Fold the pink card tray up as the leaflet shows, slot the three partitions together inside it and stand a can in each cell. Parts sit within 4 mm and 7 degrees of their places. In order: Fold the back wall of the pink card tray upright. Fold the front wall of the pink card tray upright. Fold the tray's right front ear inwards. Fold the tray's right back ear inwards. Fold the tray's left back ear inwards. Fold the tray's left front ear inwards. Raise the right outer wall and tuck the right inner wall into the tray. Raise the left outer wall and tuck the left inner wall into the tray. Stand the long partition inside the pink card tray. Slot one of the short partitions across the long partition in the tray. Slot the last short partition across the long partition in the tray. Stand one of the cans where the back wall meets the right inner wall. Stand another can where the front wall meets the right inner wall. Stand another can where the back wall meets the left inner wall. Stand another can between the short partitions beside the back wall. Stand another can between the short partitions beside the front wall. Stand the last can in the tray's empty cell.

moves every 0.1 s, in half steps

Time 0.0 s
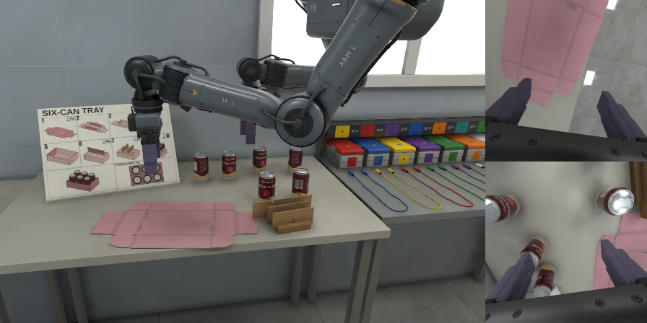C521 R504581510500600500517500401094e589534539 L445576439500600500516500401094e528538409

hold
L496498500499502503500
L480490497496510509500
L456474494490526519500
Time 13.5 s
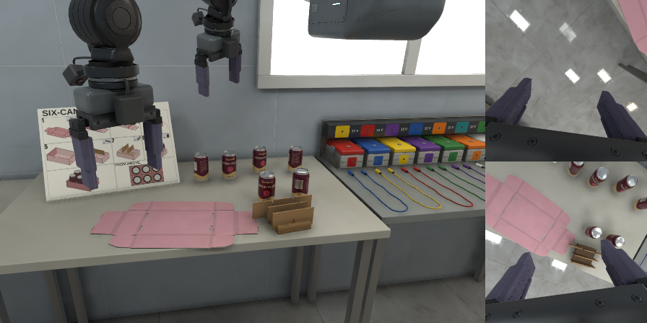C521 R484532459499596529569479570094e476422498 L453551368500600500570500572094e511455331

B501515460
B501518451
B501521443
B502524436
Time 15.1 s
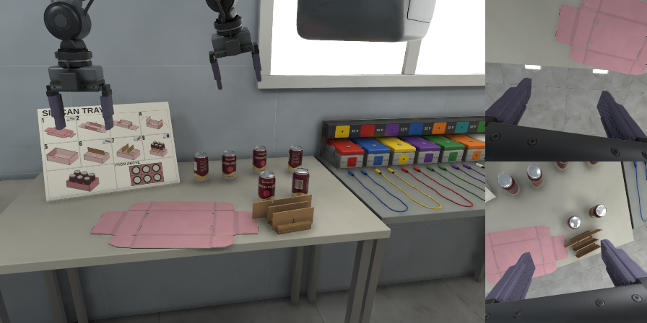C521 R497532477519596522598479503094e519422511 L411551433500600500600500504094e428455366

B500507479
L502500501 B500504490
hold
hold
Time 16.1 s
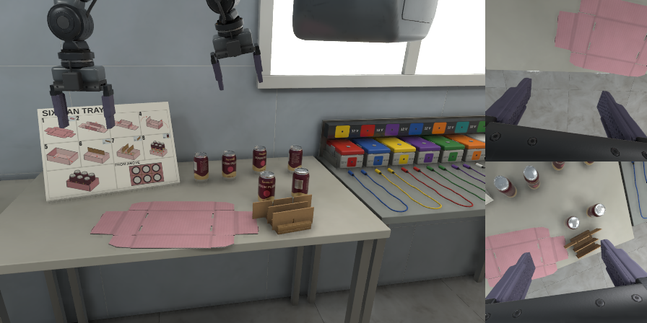C521 R498533477520596521598479501094e521423511 L410552436500600500600500501094e425456369

R500534500e502536500 L500534500e500536500
R500542500e500542500 L500542500e500542500
R500550500e496548499 L500550500e500546502
R500552500e496548501 L500552500e500548502
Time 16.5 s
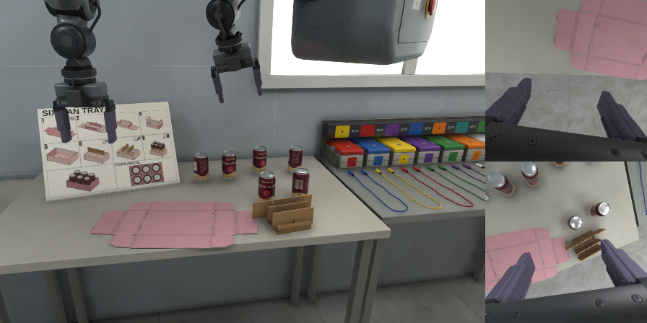C521 R498543477520596521598479501094e520432511 L410562436500600500600500501094e425465369

R500546500e498544500 L500546500e500544500
R500540500e500540500 L500540500e500540500
R500538500e502538500 L500536500e500538500
R500542500e500542500 L500542500e500542500
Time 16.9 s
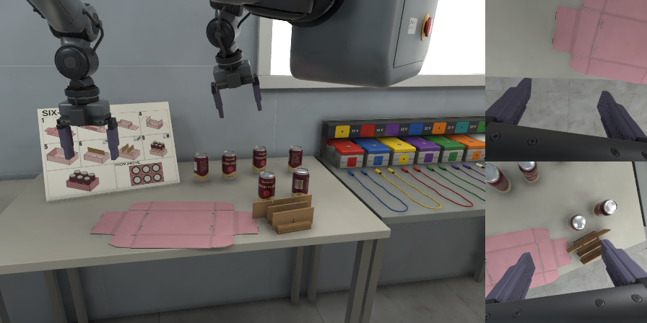C521 R498553477520596521598479501094e520442511 L410571436500600500600500501094e425474369

R500540500e500542500 L500542500e500542500
R500540500e500540500 L500540500e500540500
R500540500e500540500 L500538500e500540500
R500542500e500542500 L500540500e500540500
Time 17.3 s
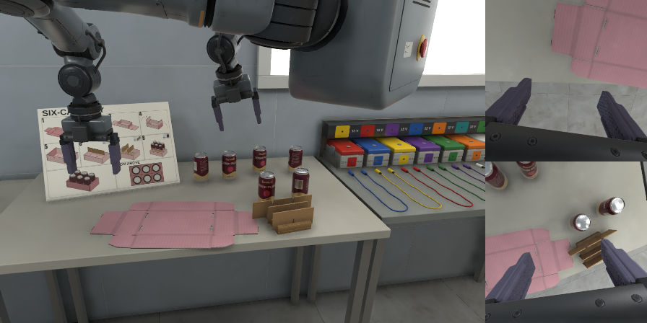C521 R498562477520596521598479501094e520451511 L410581436500600500600500501094e425483369

R500540500e502542500 L500540500e500542500
R500540500e502542500 L500540500e500542500
R500542500e500542500 L500544500e500544500
R500542500e500542500 L500544500e500542500
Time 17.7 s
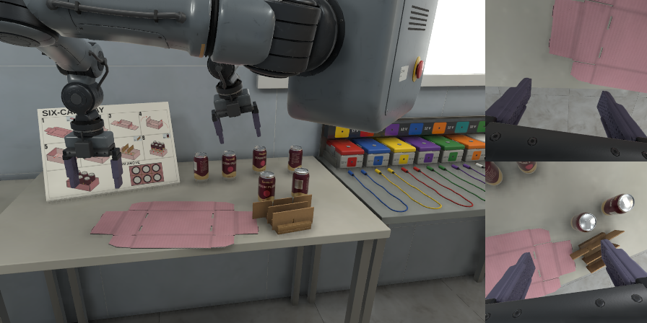C521 R498571477520596521598479501094e520461511 L411590436500600500600500501094e425493369

R500544500e500542500 L500542500e500542500
R500540500e502540500 L500538500e500542500
R500530500e506534501 L500530500e500538498
R500518500e504522501 L500518500e500524498
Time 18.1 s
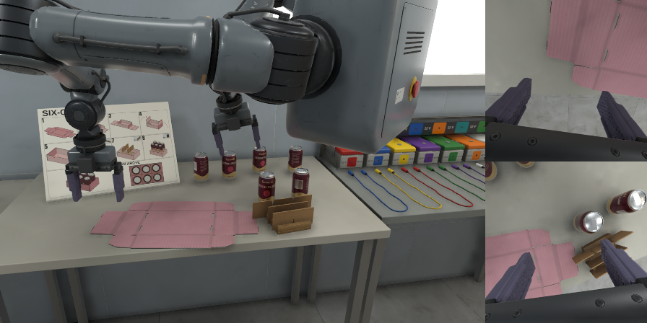C521 R498579477520596521598479501094e521469511 L411598435500600500600500501094e425502369

hold
hold
hold
hold
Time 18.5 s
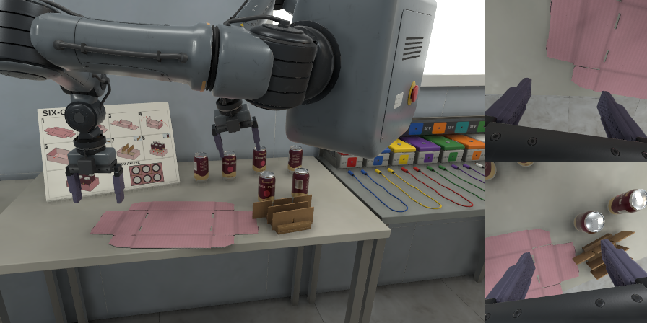C521 R498580477520596521598479501094e521470511 L410599436500600500600500501094e425503369

L500502500
R500506500500500500460 L500506500500500500460
R500532500500500500460 L500526500500500500460
R500564500500500500460 L499550498500500500460
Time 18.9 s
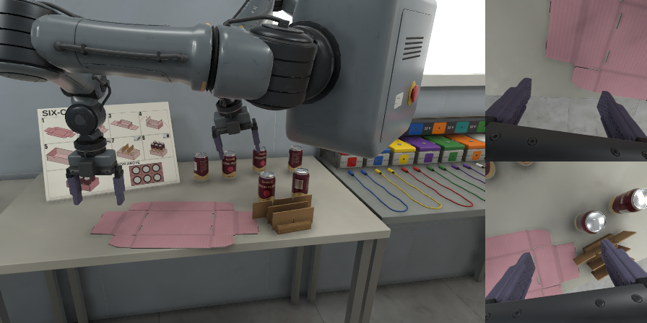C521 R498583477520596521598479501094e519472511 L410601436500600500600500501094e425504369

R502588500 L499572496
R500602500500500500460 L499582496500500500460
R502608500500498500460e465574485 L499572496500498500460
R500606500500498502460 L499554496500498500460
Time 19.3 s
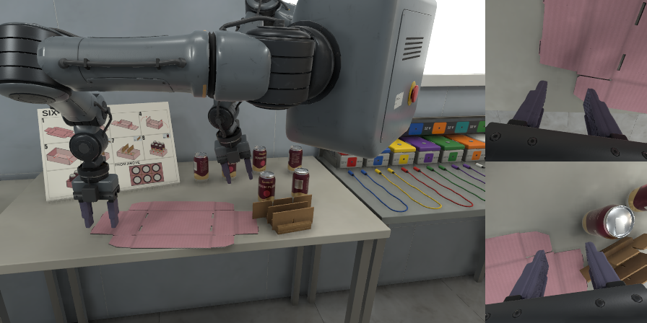C521 R498602478521595521598478501054e512488509 L410616435500600500600500501053e424512372

R500588500500500502460e481580501 L499528498502500500460
R501566502500500502464e492570515 L500508500502500500469
R500536502
R500510502500500500500
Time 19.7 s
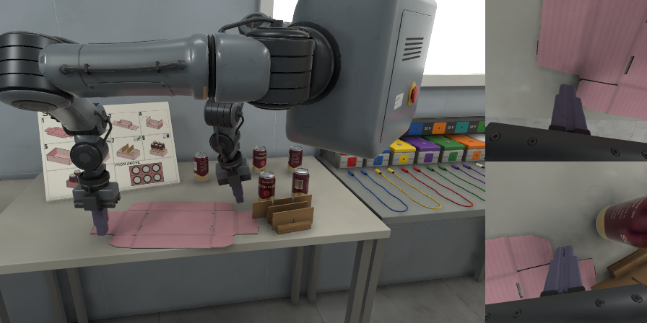C521 R498620478520596521598479501000e509501509 L410621434500600500600500502000e424514372

hold
hold
R498520500e499526504 L501522502
R496538499e500550510 L503540505
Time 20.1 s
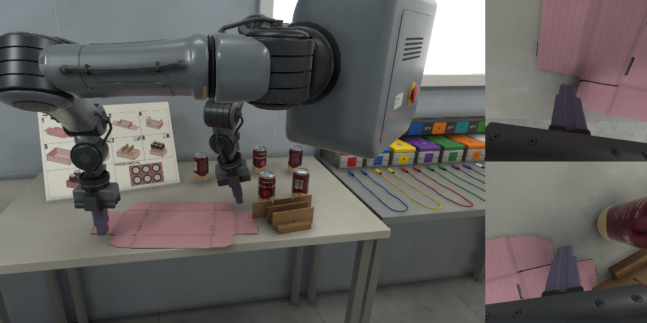C521 R498622478520596521598479501000e509504510 L410623435500600500600500502000e424515373

R495530495e498540501 L509530506
R492510492 L506508510
R486502499500498500500 L500500508
R485500509500496500500 L494502507500498500500
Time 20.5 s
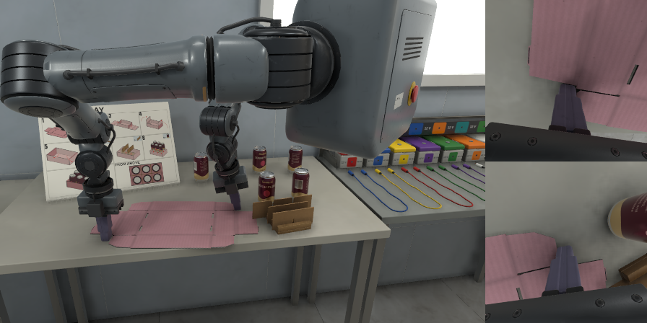C521 R497625477520596521598479501000e508509509 L411627436500600500600500502000e425517376

R483500516 L487500509500496500500
R478500523500496500500 L483500510500494500500
R475498527500492500500 L484500506500494500500
R473498526500490500500 L487500503500492500500
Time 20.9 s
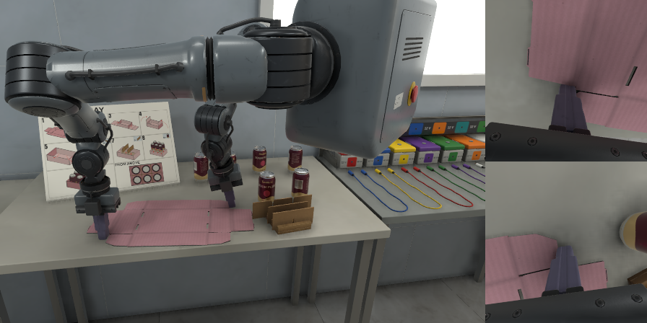C521 R492625482519596522598479506000e508508510 L408627438501600500600499506000e425518378

R472500530500490502500e506504510 L490500500500488502500
R468500535500488502500e508508516 L491500496500486502500
R468500537500484500500e505504512 L496502493500484500500
R467500535500482500500 L499500487500482500500
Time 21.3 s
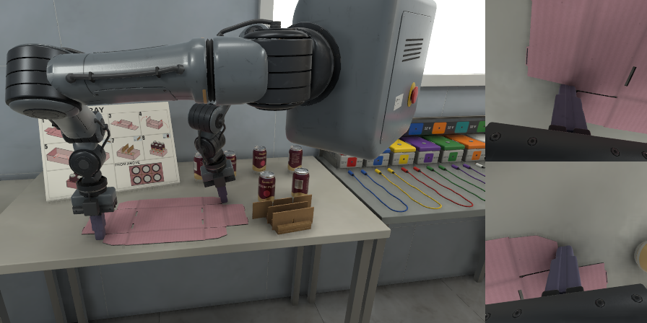C521 R485625489517596523597479516000e510509512 L407627437500600500599500516000e425518377

R467500535500480500500 L504500483500480500500
R466500537500478500500e503502505 L509500482500480500500
R466500537502478500500e505510512 L513502481500478500500e501496480
R467500533502478500500 L517500480500478500500
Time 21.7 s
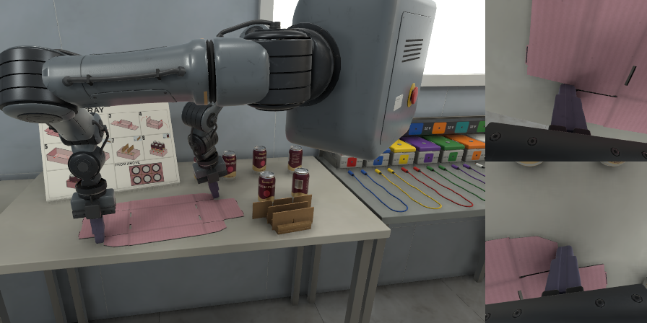C521 R477625497513596526593479531000e510509513 L408627433500600500595500532000e425518373

R468500527500478500500 L520500478500478500500
R469500523500480502500e502502507 L521502481500480500500
R474500522500482502500e505508512 L520500486500482500500
R480498516500486500540e502508507 L517498490500486498532
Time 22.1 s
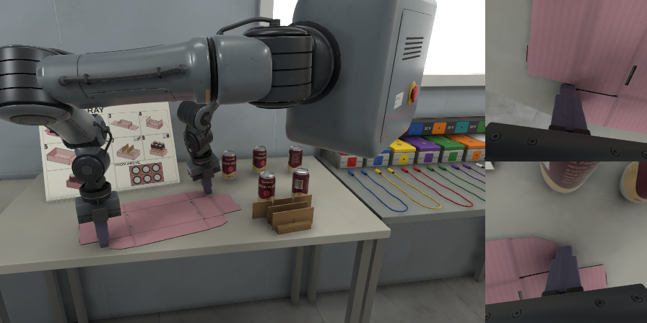C521 R471625503509596528587479545000e511510514 L413627429499600500589500546000e425518368

R484484500498492501540 L509484498500492498500
R484470482493498502540 L499470512500496500500
R470478445484502504540 L495476552502498499500
R454492404476502506540 L496488590503496497500
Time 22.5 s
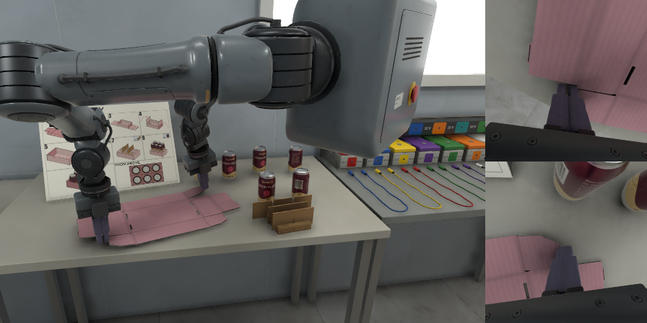C521 R469621503508596527586480548000e511508515 L412623428499600498586502551004e425517369

R447500382471500507540 L501494612503496497500
R453502400473502508540 L492498599502494499500
R461512416478504507540 L490496598502494499500
R472520437483502504540 L490498597500494498500
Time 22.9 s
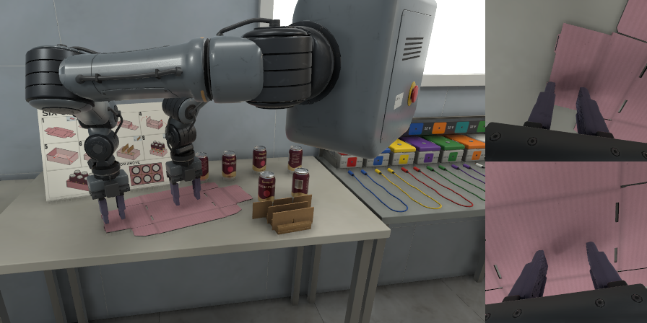C521 R457622478502600505587495549063e508514508 L411622454502600501584498554032e426519390

R486526466491500502531 L492498599502494500500
R496526491 L492496599502494500500
R500516500 L492496597500494498500
L491498593500494498500
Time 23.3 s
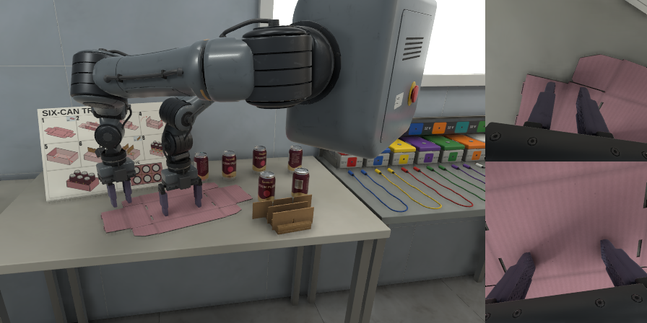C521 R455626473501600501587499549094e507517506 L409621476503600501581497558032e433522413

L492500574502494500500
L493498554
L495498530
hold
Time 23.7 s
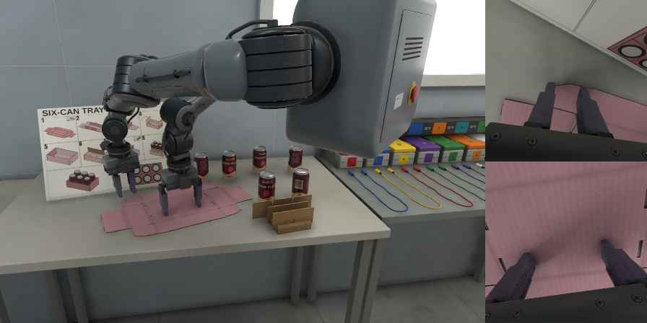C521 R455626473501600500587499549094e507518507 L408621489503600502580496560032e444525429

hold
hold
hold
Le496492499
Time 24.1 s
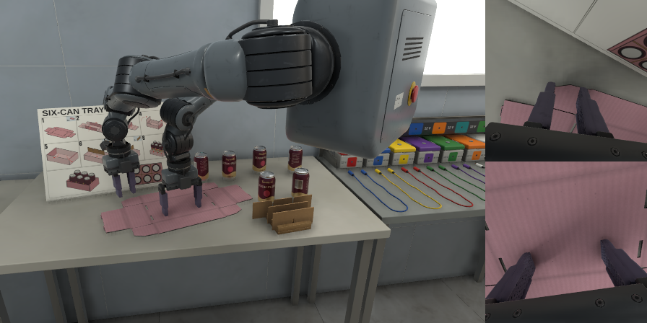C521 R455626473501600500587499549094e507518507 L408621489503600502580497560032e444525429

hold
Le494484499
R502510500500502500500 L495500497
R500514500 L489498493
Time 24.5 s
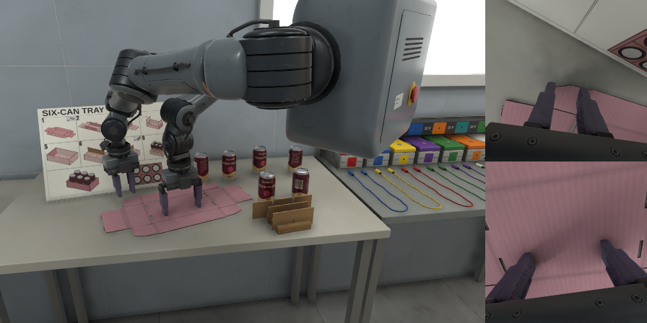C521 R454626473500600500587500549094e507518507 L407621488503600502580497560032e444522429

R494514490500500500500 L484500490
R487514478 L479502486
R478514466500498500500 L475500484
R475514459500496500500 L476500482
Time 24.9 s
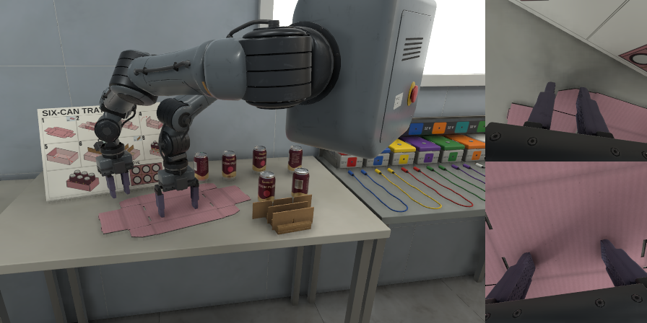C521 R451626471500600500587500549093e506519503 L403621486503600502580496560032e444523429

R477514459 L476500482
R479514460500498500500e492526457 L483500487
R481514460 L486500490
R483514463500498500500 L492502492e507510506
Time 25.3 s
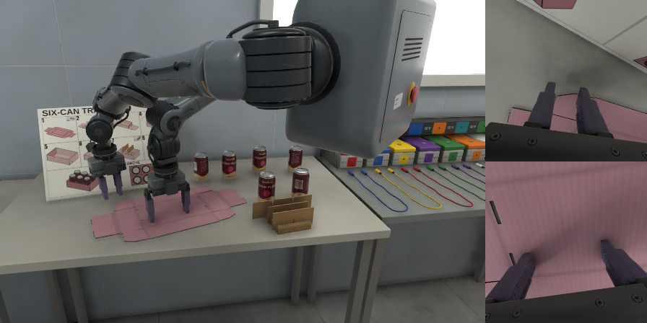C521 R446626463500600500586500551094e503522494 L399620484503600502580496560032e444524429

R489498477
R503478495 L504502499
R522474528 L515500508
R539486557500504498500 L526498519
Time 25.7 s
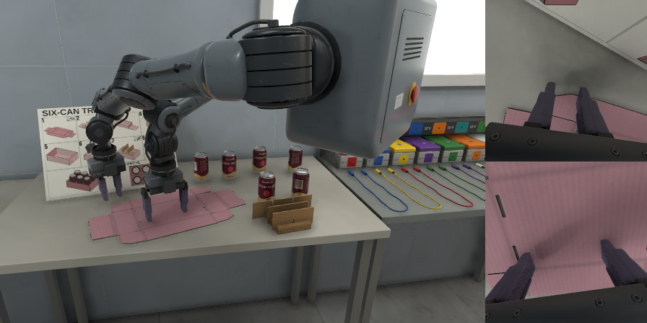C521 R446623461500600500586500552094e503519495 L399621483503600502580497560032e444525429

R545504561 L535498523
R539516549500504498500 L536500519
R524522529 L528500513
R508524510 L518500509
